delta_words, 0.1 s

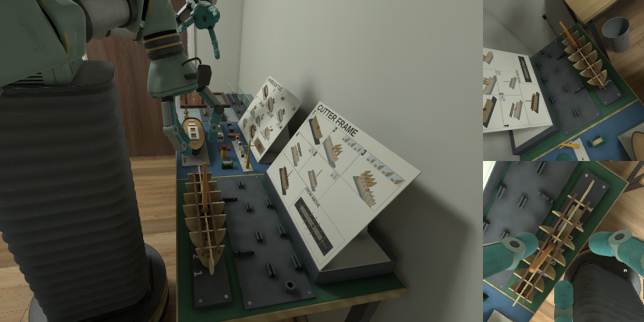R -74 222 441, 28 96 -8, -94 25 -25, 50, tips 0 -33 146, 29 16 146, -28 16 146. L -113 94 927, 8 50 -86, -100 3 -8, 142, tips 0 82 147, 71 -41 147, -71 -41 147. Base. Camera 1367, 3 51 86, 100 -7 0

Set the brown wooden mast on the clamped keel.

R left 1 up 3 near 14 tipnear 2 tipright 3 close 1t500500500i500500500m500500500 L right 0 B500500500
